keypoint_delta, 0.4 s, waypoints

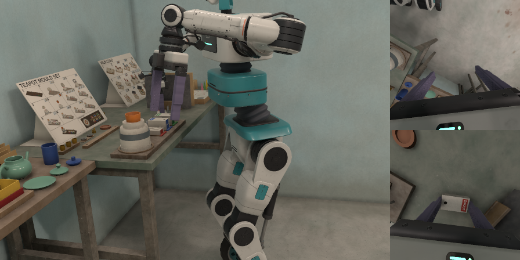R -197 478 1938, 0 100 0, -15 0 99, 80. L -103 263 1079, -18 98 -10, 49 0 -87, 128. Base. Camera 496, -2 29 96, 100 6 0

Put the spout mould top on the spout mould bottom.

R500445491500501511499501489 B500500500
